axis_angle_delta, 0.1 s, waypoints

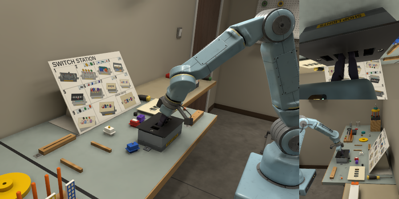R 480 234 69, 35 -1 -94, -1 100 -1, 10. Camera 125 903 437, 49 -80 -34, -84 -54 5

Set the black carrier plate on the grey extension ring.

position: -0.2 -0.1 0.0; rotation: 0.91 0.14 0.39 0.8; gripper: 0.0
